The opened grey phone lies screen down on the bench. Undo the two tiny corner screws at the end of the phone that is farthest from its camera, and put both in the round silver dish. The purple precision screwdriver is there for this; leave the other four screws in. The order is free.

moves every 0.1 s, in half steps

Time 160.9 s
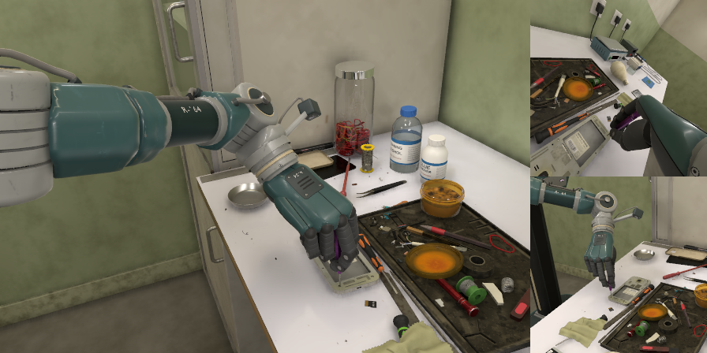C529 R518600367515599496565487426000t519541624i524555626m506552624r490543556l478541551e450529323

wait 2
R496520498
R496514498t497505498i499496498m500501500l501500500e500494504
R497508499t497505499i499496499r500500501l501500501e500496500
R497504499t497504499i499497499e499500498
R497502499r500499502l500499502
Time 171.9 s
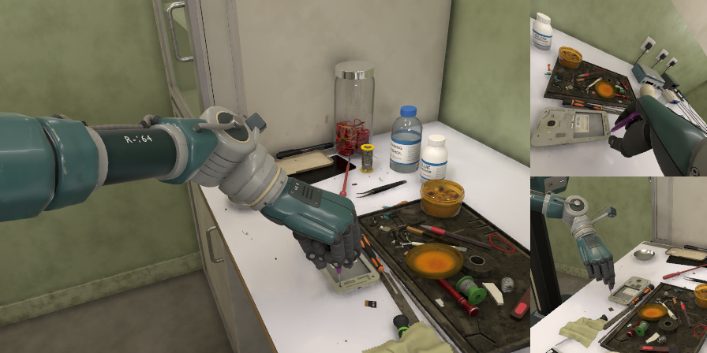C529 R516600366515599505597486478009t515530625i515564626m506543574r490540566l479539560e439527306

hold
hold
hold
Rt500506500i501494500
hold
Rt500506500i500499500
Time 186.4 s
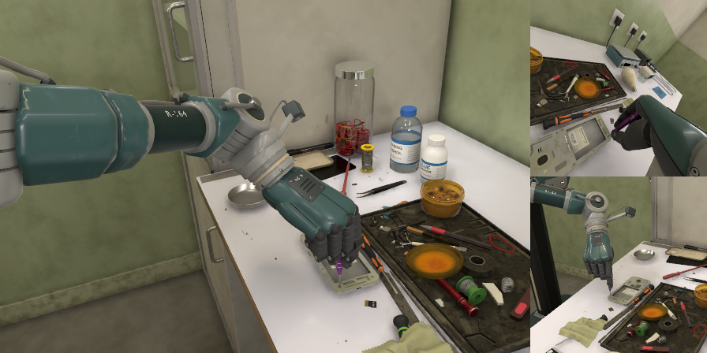C529 R518600366515599500580488441000t515541624i516559625m507545563r490543556l478542551e446526317

R493504497498460501500
R495504496500450500500
R495504496500444500500
R495504496500442500500e465502456
R495504496500440500500
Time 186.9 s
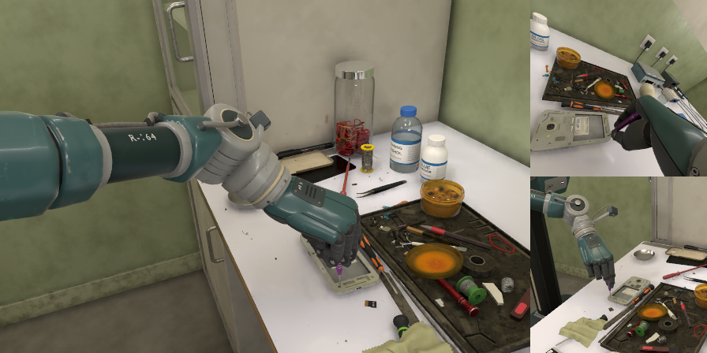C529 R517600366514599506597488481000t515541624i516559625m507545563r490543556l478542551e439527306

R495504496500440500500
R497506495498442501500
R497506495498442501500
R497506495498442501500
R497506495500444500500
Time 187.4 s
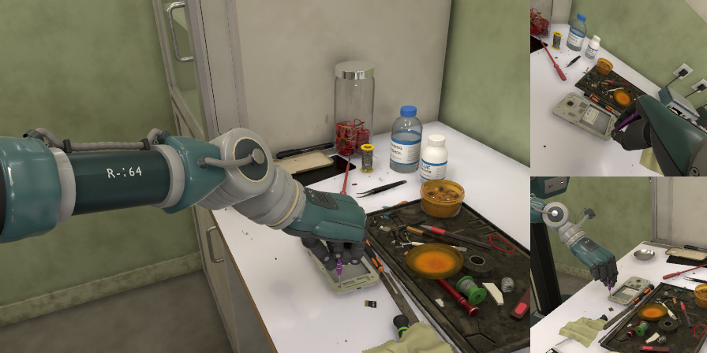C529 R517600365509599512594488531000t515541624i516559625m507545563r490543556l478542551e432526300

R498506497500448500500
R500506496500452500500e498516497
R498506497500452500500
R498504497500448500500
R499504498500444500500
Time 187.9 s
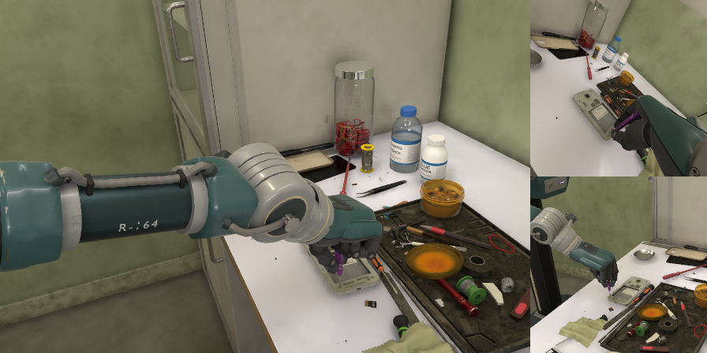C529 R517600364503599515573488567000t515541624i516559625m507545563r490543556l478542551e432530299

R500504500500442500500e517542520
R500504500500442500500
R500504500500442500500t502516494
R498504501500440500500
R498504501500440500500
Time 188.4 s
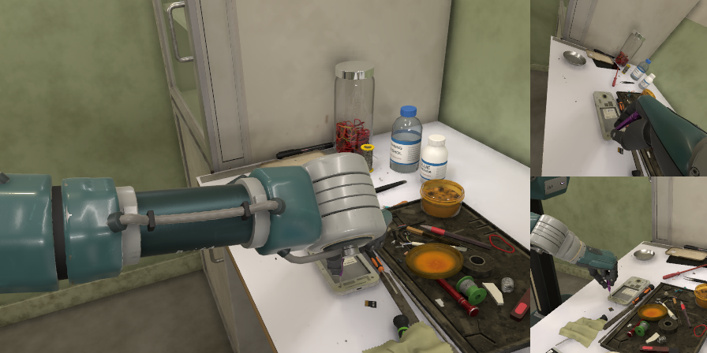C529 R518600364496599515532487594000t516541624i516559625m507545563r490543556l478542551e439537307

R498504501500446500500
R499504503500456500500
R497504502500468500500
Rt501517493i503484494
hold
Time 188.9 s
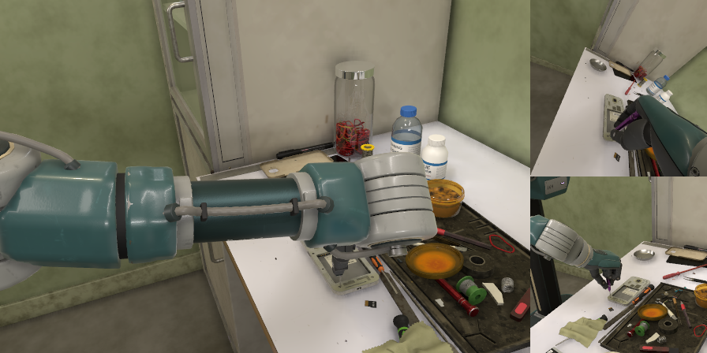C529 R518600364492599514505487599000t516541624i516558625m507545563r490543556l478542551e446540317

hold
R497498502t500516494i502485494
R497494502498502501500t500514495i502486495
R495494503497522499500t501513495i502487495e486488474
R492492503499546498500t500508497i501492497m500500499
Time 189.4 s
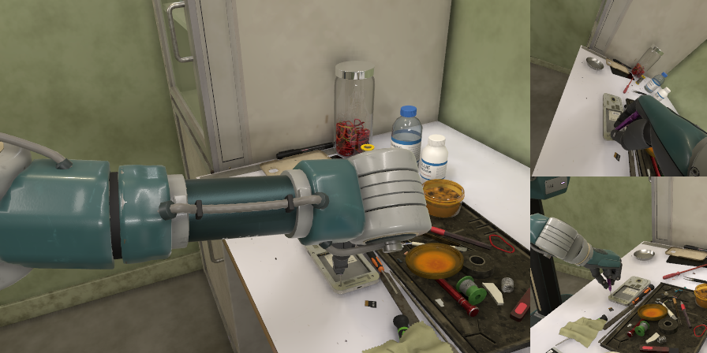C529 R518599364493599513514488598000t515541624i516559625m507545563r490543556l478542551e445539315

R491492501500572500500t501509497i501491497
R491496501500588500500t501511496i502489497e442472426
R493496504502584499500t501513495i502488496e452464443
R493494507502566499500e469468465
R496496505502554499500
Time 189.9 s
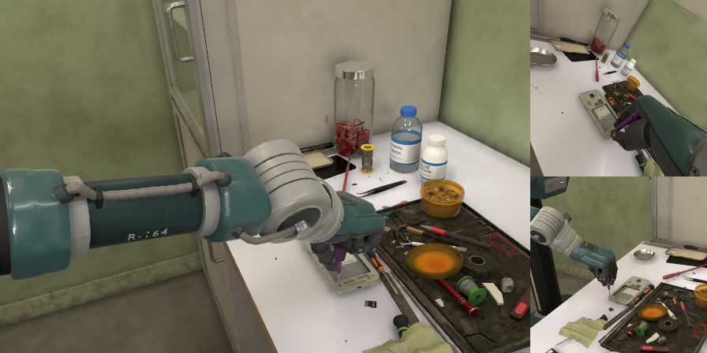C529 R517598365502599514570488570000t515541624i516559625m507545562r490543556l478542551e433532300

R498496504500550500500t501512496
R495496503500550500500t501510497i502491497
R496496505500548500500t501511496i502489496e498470501
R496496505500548500500t501510496i501491496
R498498504500548500500t501511496i501489496
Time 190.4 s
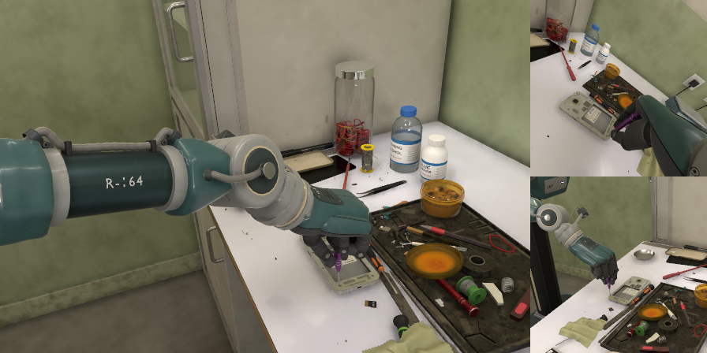C529 R517598365508599512593488536000t515541624i516559625m507545562r490543556l478542551e431526299

R497500502500550500500t501510497i501491497
R498500504500554500500t501509497
R500496507501572497500t501508497i501492497e527500528
R500498507501590497500t501510497i502490497
R501496509499606498500t501511496i502489496
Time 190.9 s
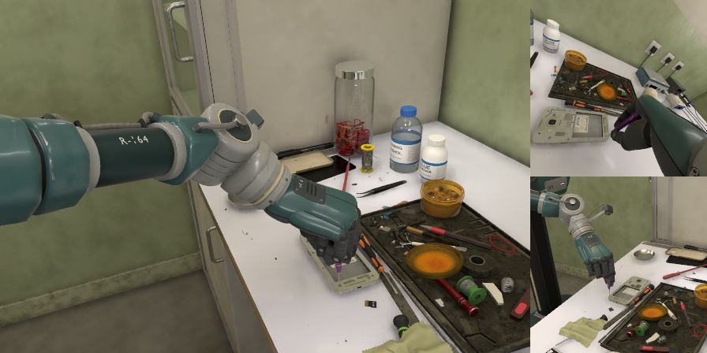C529 R517598366514599506596487476000t515541624i516559625m507545562r490543556l478542551e437526304

R501496509500612500500t501512496e572496596
R503498508500616500500i501488496e572500611
R503498505500616500500e564506618
R502500503501616502500
R504498502501616502500
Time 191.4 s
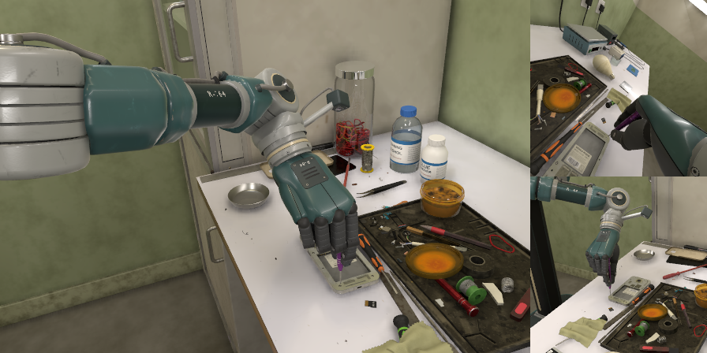C529 R519598366513599492533488406000t515541624i516559625m507545562r490543556l478542551e453527330

R502500503501610502500e536534617
R502500503501602502500
R501498502501588502500
R501498497501572502500
R499498498500550500500
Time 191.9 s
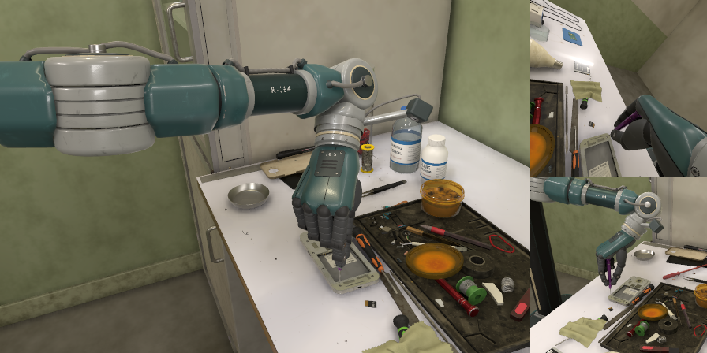C529 R520598366502599485458488410000t515541624i516559625m507545562r490543556l478542551e458536356

hold
Rt501510497i501490497
Rt501508497i501492497
hold
hold
R497502499
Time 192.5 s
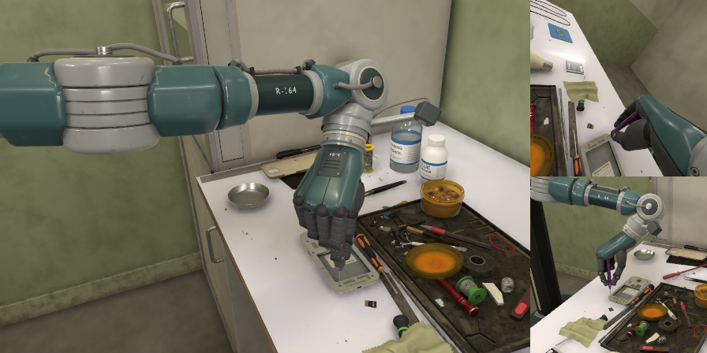C529 R520598366502599485453488413000t515540624i516559625m507545562r490543556l478542551e458537360

R497506499
R497506499500496500500
R496504500500488500500
R494502501500482500500
R496502500500476500500
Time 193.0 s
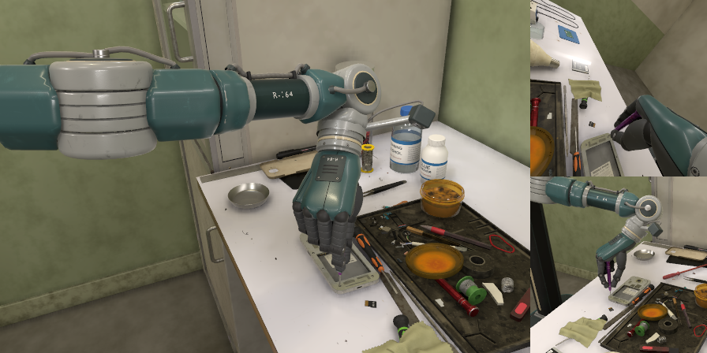C529 R520600366503599485461488409000t515540624i516559625m507545562r490543556l478542551e458537357

R496502500500470500500e500488469
R496502500500464500500
R494502501499456498500
R494504501499448498500t501511496i501490497
R494504501500440500500t501512496i502489497e491480440
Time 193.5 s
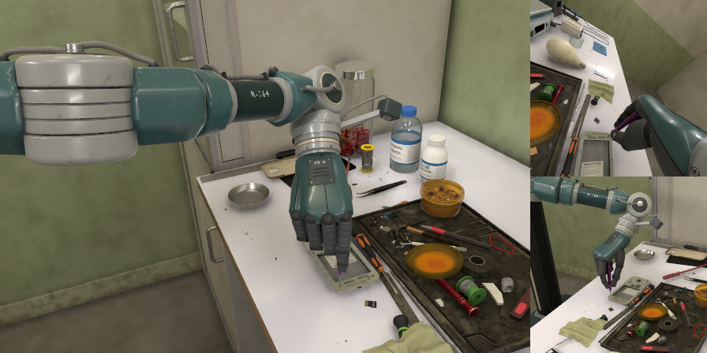C529 R519600366509599487497488401000t516541624i516559625m507545562r490543556l478542551e457533346

R493504500500436500500i502488496
R493504500500434500500
R493504500500434500500
R494504499498434501500e476486435
R494504499498434501500
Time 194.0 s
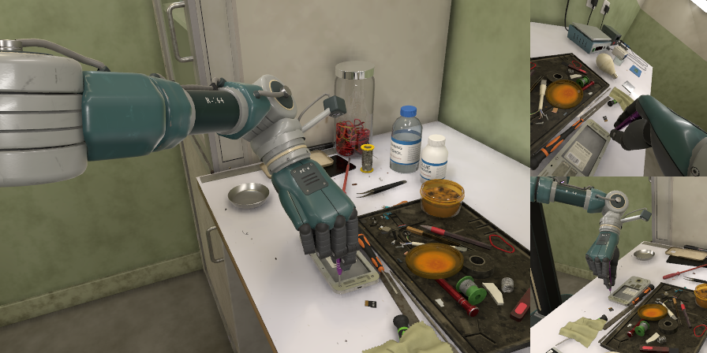C529 R518600366514599494551487415000t517541624i516559625m507545562r490543556l478542551e452528329

R494504499500434500500
R494504499500436500500e468492438
R494504499500458500500
R496504500500482500500
hold
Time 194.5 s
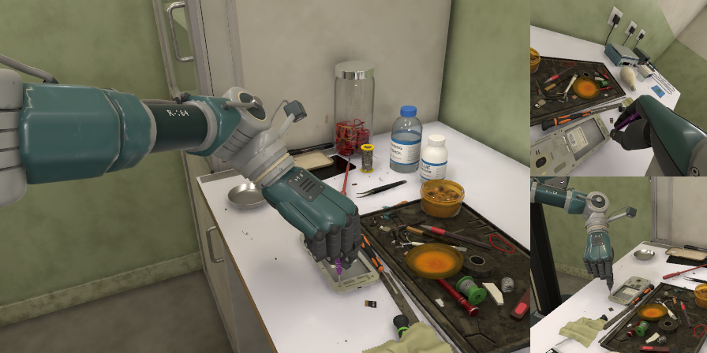C529 R518600366515599499578488438000t517541624i516559625m507545562r490543556l478542551e447526318

Rt499512496
hold
hold
R497506499t499509497i502490497
R497508499t498507497i501491497
R497510499t498506498i501492498
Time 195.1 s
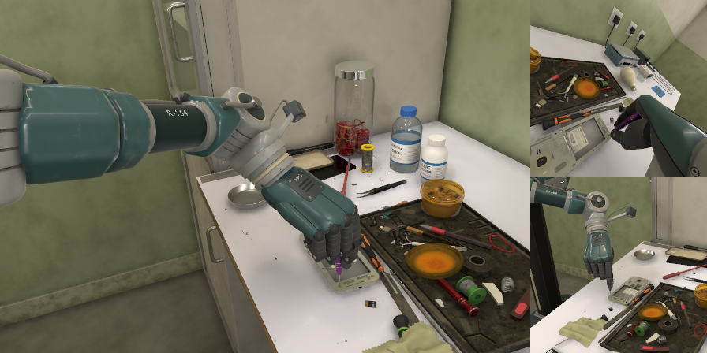C529 R518600367515599499578487438000t516541624i516559625m507545562r490543556l478542551e447526318

R497512499t498505498m500500501
Ri501493498
R496512498m500500502r500500501
Ri501494498l500499501
Rt499505499m500500502r500499501
Rr500499501
Rt499502499i500497499
Rt500500499i500499500m500500499r500501499l500501500
Rt500499500i500501500r500501499
Rt500498500i500501500
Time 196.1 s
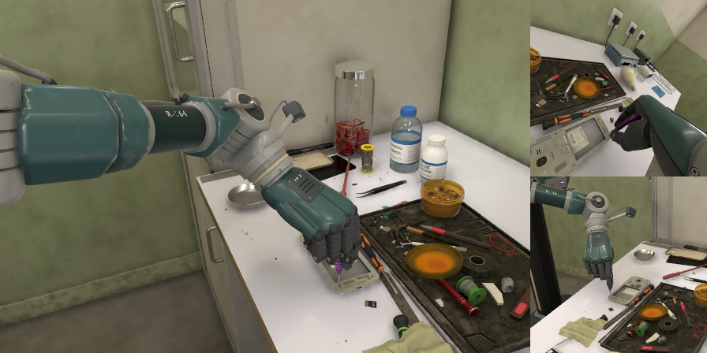C529 R518600366516599499578487438000t516539624i516561626m507545564r490543557l478542552e447526318

Rt500498500i500502500
Rt500497500i500503500
Rt499490500i499506500m500500502r500499502l501498502
Ri499504500m500497506r500498506l500499503
Ri500501500m499499509r500499504l501498505
Rm499500508r500500504
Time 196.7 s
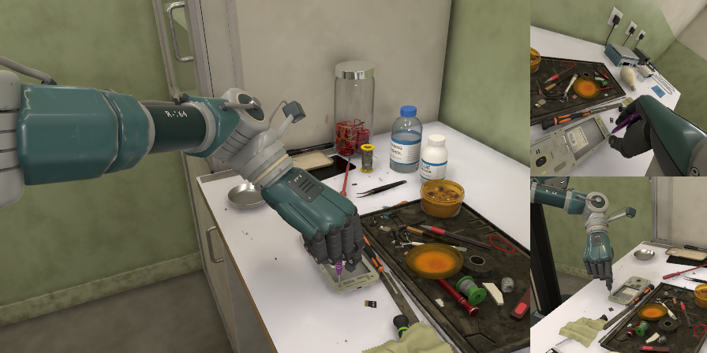C529 R518600366515599499578487438010t515529624i515567626m507542569r490541562l478540555e447526318

Rm499501507r500500502l501499504
Rm500502507r500500502l500500502
Rm500502505r500500502l500500502
hold
Rm500501502r500499501
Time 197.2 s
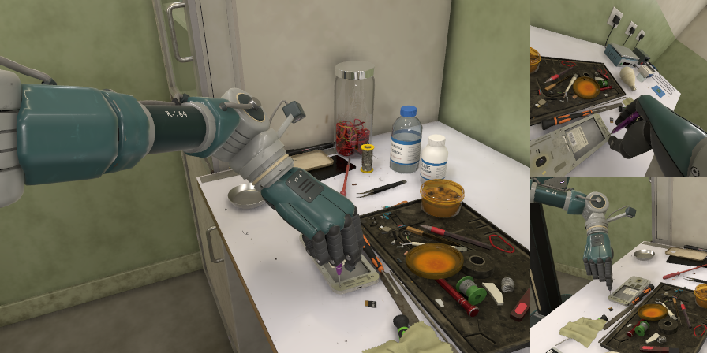C529 R518600366515599499578487438012t515528624i515566626m506545579r490541565l478539560e447526318

Rm500499497r500499501
Rt500496501i500506501m500499501
Rt500483502i500515502m499501517
Rt500470501i502529501m498522539
Rt500467498i506531498m498554542
Rt500476497i506522497m501552526
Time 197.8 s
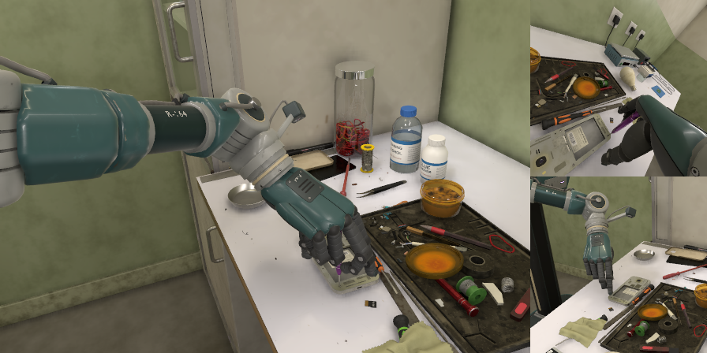C529 R518600366515599499578487438080t515495625i519599626m504581624r490540566l478539560e447526318

Ri506511497m502537506
Ri503504499m502516500
hold
Rm500503500
Rt500507502i500497501m500498500
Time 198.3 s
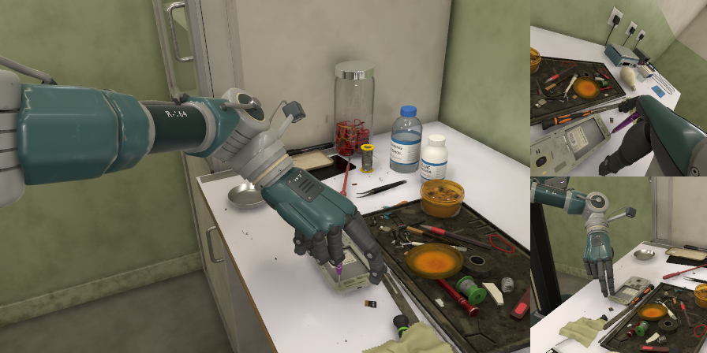C529 R518600366515599499578487438096t515488623i523606624m506606626r490540566l478539560e447526318

R497512499498502504500t500513501i500491501m500492499
R497512499494502506500t500515501i500488501m500489500
R496512498t500511500i500489500m500488500
Rt500511500i500489500m500488500
Rt500512500i500489500m500488500
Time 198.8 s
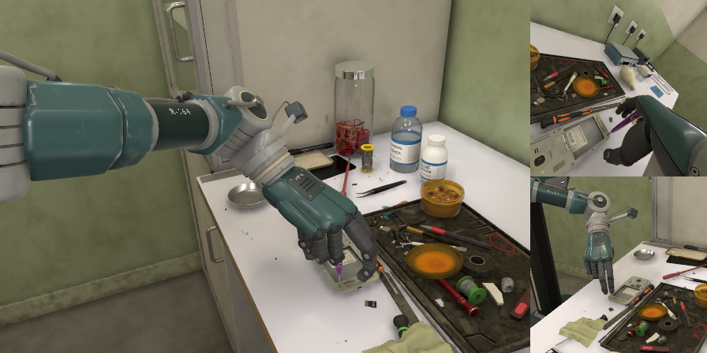C529 R517600366514599497578487438064t515509625i523587626m506588625r490540566l478539560e447526319

Rt500512500i500489500m500488500
Rt500511500i500489500m500488500
Rt500509500i500488500m500488500
Rt500509500i500487500m500488500
Ri500495500
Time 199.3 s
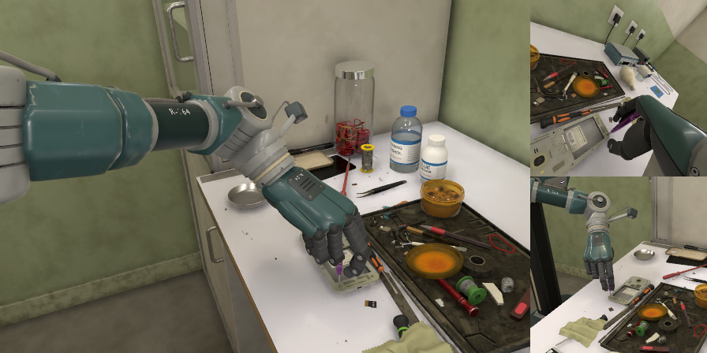C529 R517600366514599497578487438029t515525625i523568626m506569626r490540566l478539560e447526319

Rt501505499i500497499m500497499l500500499
Rt501500500i500497500m500499500l501500500
Rt500500499i500499500
Rt500507498i500496499m500496499r500500499l500500499
Rt501516496i499493498m500492497r500500497l500500497
Rt500499501i501500500m501500500r500500501l500500501
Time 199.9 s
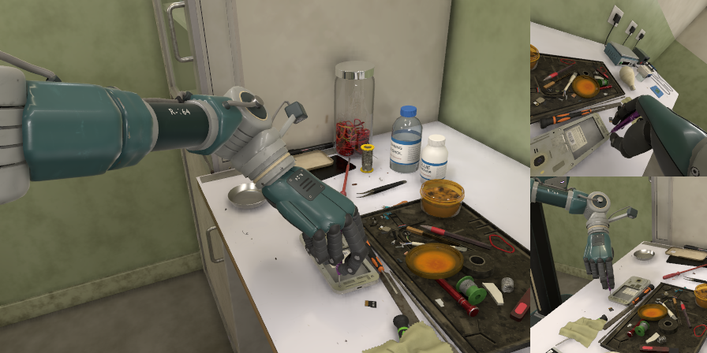C529 R517600366514599497578487438014t515534622i523563624m506563624r490540564l479539558e447526319

Rt500501500i500498500m500499500r500500501l500500501
Rt499494502i501502501m500502502r500500502
Rt500502500i500499500m500499500r500500499
Rt500497501i500501500m500501500r500500501
Ri500501500
Rm500501501r500500501
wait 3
Rt500503500i500498500m500496499
Rt500504500i500496500m500494499
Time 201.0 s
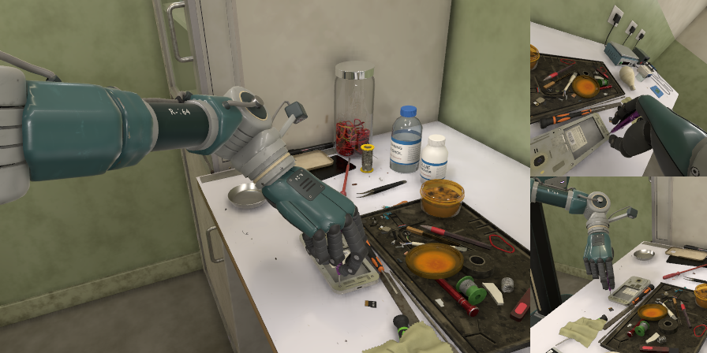C529 R517600366514599497578487438016t515532624i524563625m506562625r490540566l478539559e447526319

Rt500504500m500495500
Rt500504500i500496500m500496500
Rt500503500i500496500m500496500
Rt500504500i500496500m500495500
Rt500504500i500496500m500495500
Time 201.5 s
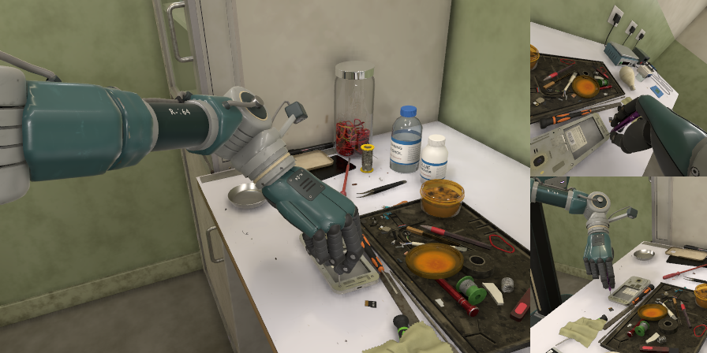C529 R517600366514599497578487438004t516538624i524557625m506555626r490540566l478539559e447526319

Rt499504500i500501500m500501500
Rt499504500
Rt500502499i499497499m500497499r500500499
Rt501502499i499495499m500495499r500500497l500500498
Rm500494498
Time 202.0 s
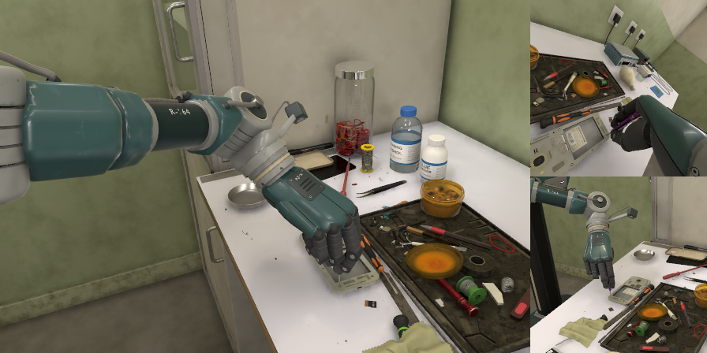C529 R517600366514599497578487438001t515539624i524556625m507555626r490540564l478539558e447526319

Rt501503499m499496499r500500497l501500497
Ri500498500l501501498
Rt500504499m500498499r500501498
Ri499497499l500501499
hold
R497512499
R497510499
R497506499
